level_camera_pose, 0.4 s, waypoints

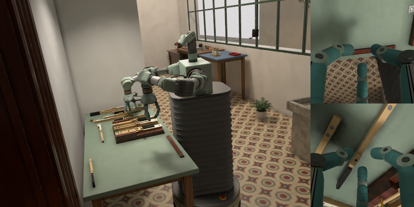R -285 699 1991, 0 100 0, 36 0 -93, 32, tips 0 -24 146, 21 12 146, -21 12 147. L -91 551 1426, 0 100 0, -59 0 81, 31, tips 0 24 147, 20 -12 147, -21 -12 147. Base. Camera 771, -4 31 95, 99 12 0
R429675748500600500536500407032t500500500i500500500m500500500 L477638606500600500441500581031t500500500i500500500m500500500 B500500500

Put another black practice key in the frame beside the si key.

R430689746500600500536500407033t500501500
